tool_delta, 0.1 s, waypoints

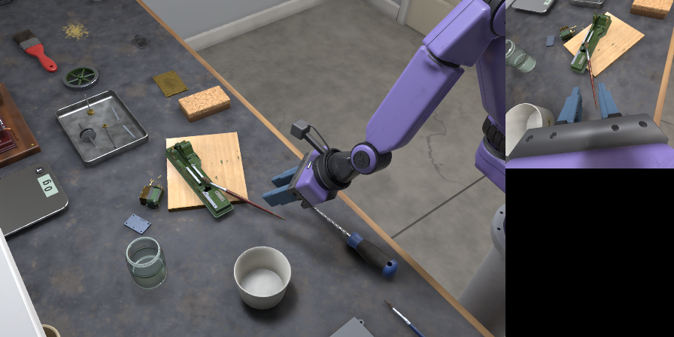R 44 702 576, -63 72 28, 41 0 91, 32. Camera 1688, 0 74 67, 100 0 0

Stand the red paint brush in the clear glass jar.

R499500504500500500500
